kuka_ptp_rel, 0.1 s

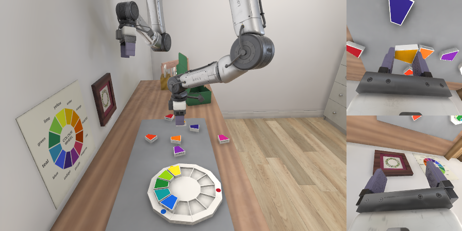R joints -14 8 -31 140 2 -108 43, 260 -89 368, 22 19 -96, 15 96 22, 94. L joints 3 30 -79 97 9 -68 43, 133 111 82, 0 0 -100, 55 83 0, 43. Torso joints 705. Base. Camera 603 768 514, -49 -74 -45, -82 57 -4

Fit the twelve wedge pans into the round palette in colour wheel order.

L: PTP_REL {A1 -1.39, A2 0.76, A3 2.69, A4 0.38, A5 0.25, A6 0.35, A7 4.01}
L: GRIP(38.5)
